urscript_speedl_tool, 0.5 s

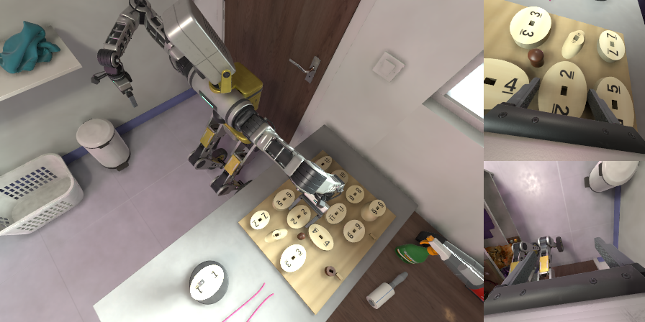R -461 865 757, 0 100 0, -66 0 75, 110. L 331 1000 251, -53 71 -46, -65 0 76, 90. Base. Camera 1827, 7 89 45, 100 -8 0

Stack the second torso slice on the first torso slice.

speedl(in_tool([0.000, 0.000, 0.000, 0.00, 0.00, 0.00]), a=5) # right
rq_move(0) # right
speedl(in_tool([0.001, 0.000, 0.002, -0.01, 0.00, -0.01]), a=5) # left
rq_move(134) # left
set_base([0.000, 0.000, 0.000])
